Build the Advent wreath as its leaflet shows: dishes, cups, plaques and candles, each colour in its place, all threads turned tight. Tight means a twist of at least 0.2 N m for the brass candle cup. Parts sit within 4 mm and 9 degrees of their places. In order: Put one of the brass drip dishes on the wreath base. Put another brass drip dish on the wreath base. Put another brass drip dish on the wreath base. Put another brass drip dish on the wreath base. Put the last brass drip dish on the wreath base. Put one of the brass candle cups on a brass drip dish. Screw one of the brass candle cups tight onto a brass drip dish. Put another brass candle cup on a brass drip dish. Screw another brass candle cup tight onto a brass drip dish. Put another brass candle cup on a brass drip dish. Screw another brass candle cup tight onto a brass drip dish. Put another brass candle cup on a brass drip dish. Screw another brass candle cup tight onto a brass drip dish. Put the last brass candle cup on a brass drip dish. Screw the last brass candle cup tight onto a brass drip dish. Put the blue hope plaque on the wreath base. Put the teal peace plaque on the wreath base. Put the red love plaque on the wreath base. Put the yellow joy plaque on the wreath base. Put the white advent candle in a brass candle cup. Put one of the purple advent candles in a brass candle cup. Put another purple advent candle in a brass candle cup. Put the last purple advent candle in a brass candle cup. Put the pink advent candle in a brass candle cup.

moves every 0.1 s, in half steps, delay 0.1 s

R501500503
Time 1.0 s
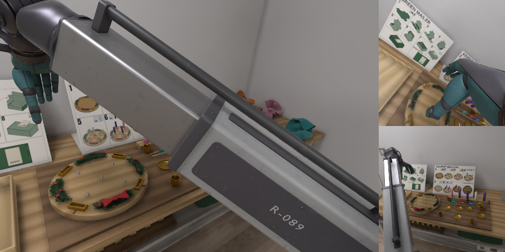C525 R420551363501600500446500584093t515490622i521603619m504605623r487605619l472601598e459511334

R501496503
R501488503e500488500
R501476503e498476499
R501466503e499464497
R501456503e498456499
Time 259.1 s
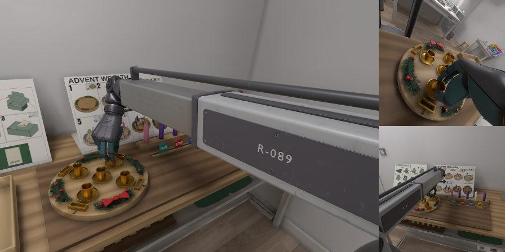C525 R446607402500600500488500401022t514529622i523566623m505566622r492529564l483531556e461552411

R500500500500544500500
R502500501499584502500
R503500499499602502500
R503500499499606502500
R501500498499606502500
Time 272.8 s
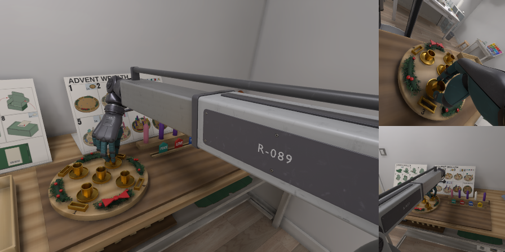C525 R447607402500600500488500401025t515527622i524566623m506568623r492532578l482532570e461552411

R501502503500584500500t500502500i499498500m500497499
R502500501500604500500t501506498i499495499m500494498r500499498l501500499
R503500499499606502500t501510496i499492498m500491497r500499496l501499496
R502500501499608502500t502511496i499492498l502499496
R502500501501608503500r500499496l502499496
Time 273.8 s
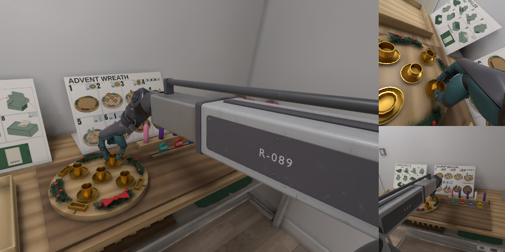C525 R446607401501600499403502525022t515529621i525565623m506566623r492530571l484530562e488551379

R500500500502600501500r500499496
R500500500502596501500r500499496l500501499
R498500499502596501500
R497500501500600500500
R499500502501604498500r500500497l500501499
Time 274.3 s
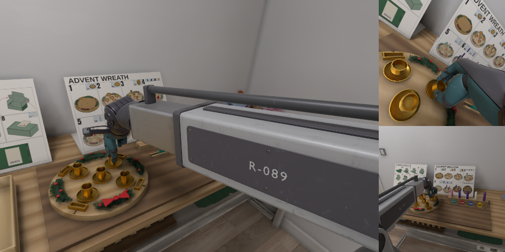C525 R446607401500600499462501593022t515529621i525565623m506567623r492528566l483530558e478551361

R499500502501608498500
R499500502501610498500
R499500502499608497500
R499500502498606499500
R499500502498606499500
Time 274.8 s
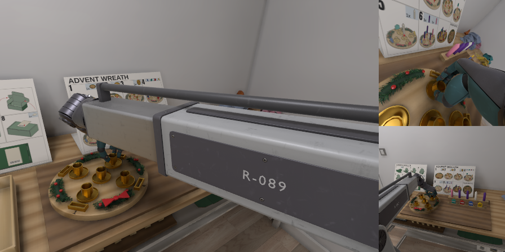C525 R446607402499600500557500582022t515529621i525565623m506567623r492528564l483531556e453552362

R498500503498608499500
R500500504498608499500
R501500503497606498500t503510498r499501498
R501500503497580498500
R501500503498538499500
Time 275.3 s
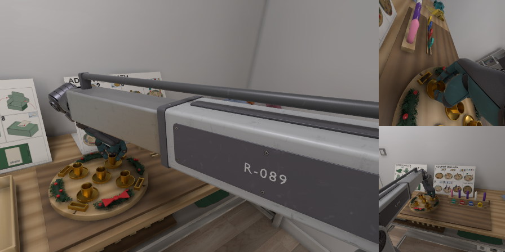C525 R446607402500600501600500498022t515529621i525565623m506567623r492528564l483531556e437552383

hold
hold
R499500502497498501500t501507498i499495499m500495499r500500499
R499500502499496502500t500502500i500498500m500499500r500500499
R501500503500494500500t500499500i500501500m500501500r499500500
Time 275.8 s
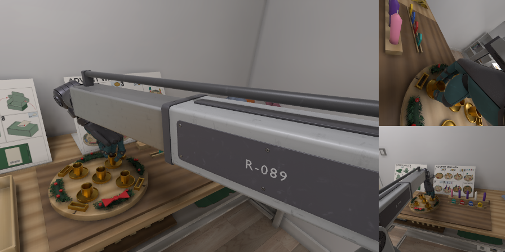C525 R446607402500600500598500482022t516529622i525565623m506567623r492529564l483531556e436552388

R501500503500484500500r499500500
R499500502500450500500t500499500i500501500r500500499
R500500500500416500500t500499500m500501500r500500499
R500500500502398501500t500496500i500503500m500503500r500500501l500500501
R500500500502394501500t500495500i499505499m500504499r500500503l500500502
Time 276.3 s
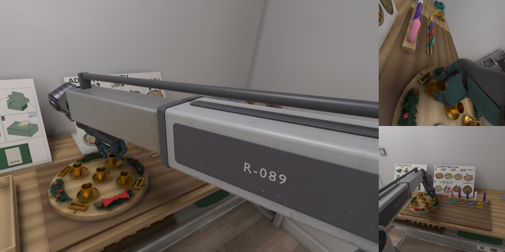C525 R446607402500600499598500518026t516527622i525568623m506569623r492529564l483531556e438552379

R501498498502394501500m500504499r500499506l500500505
R501498498502394501500i499503500m500501500r500501509l500500509
R503498499502394501500r500501506l500499508
R503498499502392501500t499500500r500502505l500501508
R503500499502394501500r499502505l500501506
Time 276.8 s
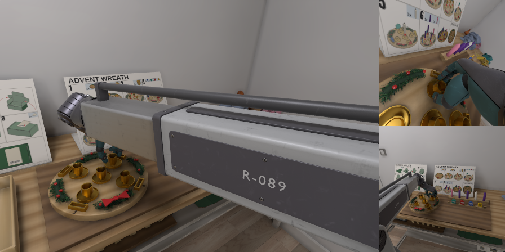C525 R446607402501600499539501592035t516523622i524573623m506573623r492529573l482531564e457551361

R504500500501396503500r500501503l500502504
R504500500502400504500r500501502
R505498503502402504500l500501501
R505498503501404503500l500500501
R504498505499406502500
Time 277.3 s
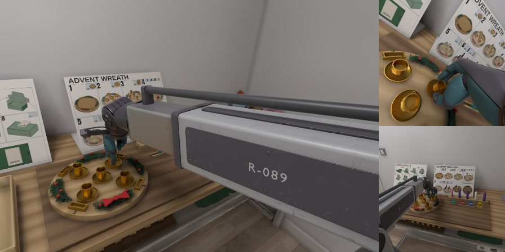C525 R446608401501600500447501585035t515523622i524573623m506573623r492531578l482532570e480551363

R502498504499402502500
R502498504499398502500
R501498505498394503500
R500500504498392503500
R501500503499394502500
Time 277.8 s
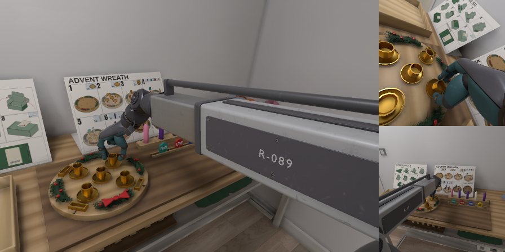C525 R447607401501600500400501509035t515523622i524573623m506573623r492531578l482532570e488551383

R502498504497394501500
R501498505498394499500
R500498504498394499500
R499498502497394498500
R500498504497394498500
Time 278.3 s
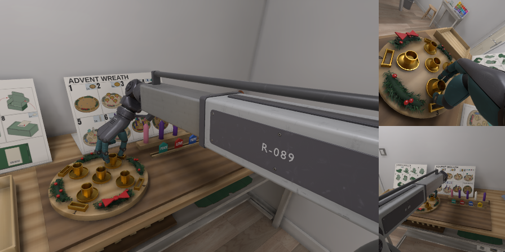C525 R447608402500600501438501422035t515523622i524573623m506573623r492531578l482532570e475552405

R501500503498422499500
R499498502498464499500
R500498500
hold
R502500501
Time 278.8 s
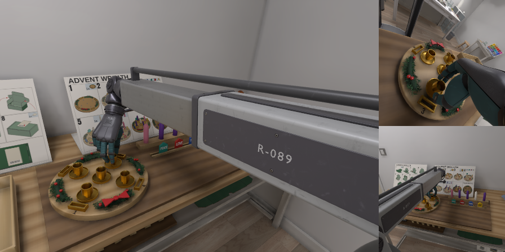C525 R446607402499600500489500401035t515523622i524573623m506573623r492531578l482532570e461552411

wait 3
Rt500502500i500497500m500497500
Rt500505500i500494500m500494500
Ri500494500m500494500
R502500501500508500500t500504500i500494500m500494500
R502500501500544500500t500504500i500494500m500499499
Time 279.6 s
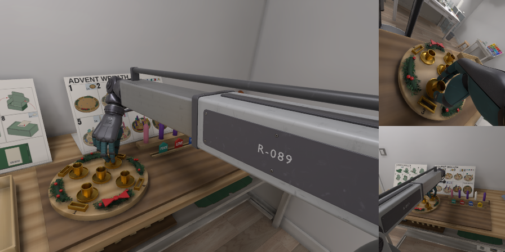C525 R446607402500600500488500401026t515527622i524568623m506568624r492531578l482532570e461552411

R502500501500584500500t500504500i500499500
R503500502500602500500t501502499i499497499m500496498
R502500501499606502500t502506498i499494499m500492498r500499497l501500499
R502500501499608502500t502510496i498491498m500490497r500499496l502499496
R502500501501610503500t502512497m499492498r500499496
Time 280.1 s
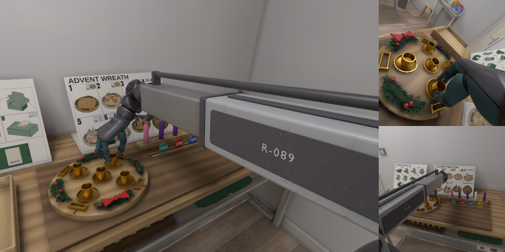C525 R446608402501600499420500440023t515528622i524566623m507567623r492531577l482532570e478552404

R503500499502608501500r500499496l502499496
R503500499502608501500t502511497r500499496l501499496
R502500501502606501500r500499496l501499496
R502500501502606501500r500499496l501499496
R500500500502604501500r500499496l501500496
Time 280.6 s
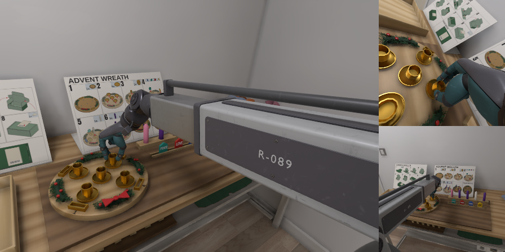C525 R446608401501600499406501535022t515529622i524566623m506566623r492529572l483530563e488551379

R500500500502600501500t501510497r500499496
R500500500502596501500r500499496
R497500501502598501500r500499496l500501498
R497500501501600498500
R499500502501604498500
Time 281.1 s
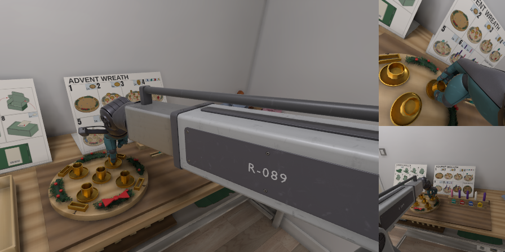C525 R446608401500600499471501596022t514529622i524566623m506566623r492528567l483531558e477551361

R499500502501606498500
R499500502501608498500r500501498
R499500502498608499500
R500500504498608499500
R500500504499608497500
